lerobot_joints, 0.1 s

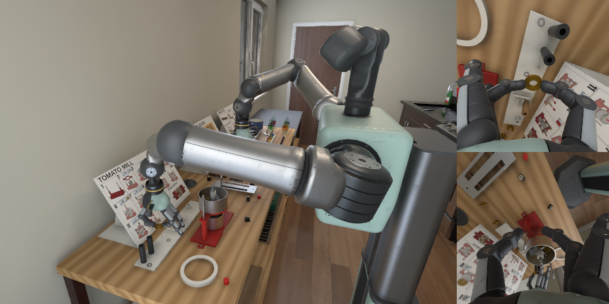R joints 137 49 -125 127 -74 25 11, 430 -250 254, 0 1 -100, -87 49 1, 30, tips 0 -25 145, 23 101 131, 0 22 146, -23 101 131. L joints 102 9 -121 68 -66 21 -15, 632 86 100, 0 0 -100, 97 25 0, 21, tips 0 21 129, 23 -86 142, 0 -18 130, -23 -78 145. Torso joints 811. Base. Camera 154 705 676, 31 -88 -36, -94 -33 1
{"right_j1.pos": 137.0, "right_j2.pos": 48.6, "right_j3.pos": -125.4, "right_j4.pos": 126.6, "right_j5.pos": -73.7, "right_j6.pos": 24.8, "right_j7.pos": 11.2, "right_grip.pos": 24, "right_thumb_x.pos": 0.0, "right_thumb_y.pos": -25.2, "right_thumb_z.pos": 144.7, "right_index_x.pos": 23.0, "right_index_y.pos": 100.7, "right_index_z.pos": 130.9, "right_middle_x.pos": 0.0, "right_middle_y.pos": 22.3, "right_middle_z.pos": 146.3, "right_ring_x.pos": -23.0, "right_ring_y.pos": 100.7, "right_ring_z.pos": 130.9, "left_j1.pos": 101.6, "left_j2.pos": 9.0, "left_j3.pos": -121.0, "left_j4.pos": 67.9, "left_j5.pos": -66.3, "left_j6.pos": 21.0, "left_j7.pos": -15.1, "left_grip.pos": 17, "left_thumb_x.pos": 0.0, "left_thumb_y.pos": 21.1, "left_thumb_z.pos": 129.1, "left_index_x.pos": 23.0, "left_index_y.pos": -86.1, "left_index_z.pos": 141.7, "left_middle_x.pos": 0.0, "left_middle_y.pos": -18.0, "left_middle_z.pos": 130.0, "left_ring_x.pos": -23.0, "left_ring_y.pos": -78.3, "left_ring_z.pos": 145.1, "t1.pos": 811.4, "forward.pos": 0.0, "left.pos": 0.0, "turn_left.pos": 0.0}

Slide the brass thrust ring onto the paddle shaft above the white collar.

{"right_j1.pos": 137.0, "right_j2.pos": 48.6, "right_j3.pos": -125.4, "right_j4.pos": 126.6, "right_j5.pos": -73.7, "right_j6.pos": 24.8, "right_j7.pos": 11.2, "right_grip.pos": 24, "right_thumb_x.pos": 0.0, "right_thumb_y.pos": -25.0, "right_thumb_z.pos": 144.6, "right_index_x.pos": 23.0, "right_index_y.pos": 103.6, "right_index_z.pos": 128.0, "right_middle_x.pos": 0.0, "right_middle_y.pos": 22.6, "right_middle_z.pos": 146.3, "right_ring_x.pos": -23.0, "right_ring_y.pos": 103.6, "right_ring_z.pos": 128.0, "left_j1.pos": 106.5, "left_j2.pos": 9.3, "left_j3.pos": -119.7, "left_j4.pos": 69.3, "left_j5.pos": -69.9, "left_j6.pos": 24.3, "left_j7.pos": -17.4, "left_grip.pos": 5, "left_thumb_x.pos": 0.0, "left_thumb_y.pos": 17.1, "left_thumb_z.pos": 127.6, "left_index_x.pos": 23.0, "left_index_y.pos": -85.7, "left_index_z.pos": 141.9, "left_middle_x.pos": 0.0, "left_middle_y.pos": -12.1, "left_middle_z.pos": 127.6, "left_ring_x.pos": -23.0, "left_ring_y.pos": -77.9, "left_ring_z.pos": 145.4, "t1.pos": 811.4, "forward.pos": -0.1, "left.pos": 0.1, "turn_left.pos": 0.0}
